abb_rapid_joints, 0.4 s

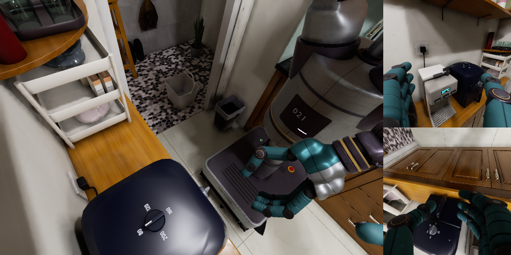R joints -75 69 -26 127 -80 25 48, 493 76 153, 54 -32 -78, 10 94 -32, 65, tips 0 -48 232, 37 45 235, 0 45 235, -37 45 235. L joints 45 29 -7 133 94 77 -88, 601 336 412, 83 -55 -7, -55 -84 0, 202, tips 0 120 232, 37 -117 234, 0 -117 234, -37 -117 234. Torso joints 234. Camera 810 74 721, -40 -41 -82, -80 59 10
T_ROB_R: MoveAbsJ [-75.2,68.7,-25.8,127.0,-80.0,25.2,47.9], vmax, fine, tool0;
T_ROB_R: g_MoveTo 64.7;
T_ROB_R: Set_thumb [0.0,-47.6,232.0];
T_ROB_R: Set_index [36.8,45.4,235.0];
T_ROB_R: Set_middle [0.0,45.4,235.1];
T_ROB_R: Set_ring [-36.8,44.8,234.7];
T_ROB_L: MoveAbsJ [45.3,28.8,-6.8,133.2,94.1,76.6,-88.3], vmax, fine, tool0;
T_ROB_L: g_MoveTo 201.7;
T_ROB_L: Set_thumb [0.0,119.6,231.8];
T_ROB_L: Set_index [36.8,-116.9,234.5];
T_ROB_L: Set_middle [0.0,-116.9,234.5];
T_ROB_L: Set_ring [-36.8,-116.9,234.5];
Set_torso [234.0];

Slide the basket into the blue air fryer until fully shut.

Stop;
